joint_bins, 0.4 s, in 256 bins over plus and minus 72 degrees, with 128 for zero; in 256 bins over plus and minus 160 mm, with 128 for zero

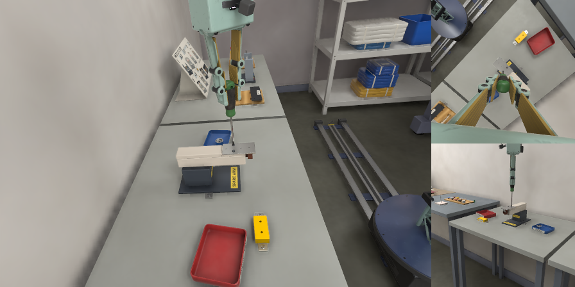R joints -7 41 80 0 59 -121, 909 115 305, 0 0 -100, 79 62 0, 30. Torso joints 156. Camera 882 706 570, 11 -80 -58, -99 -6 -11

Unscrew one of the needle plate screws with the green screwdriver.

128 128 128 128 128 65 31 128
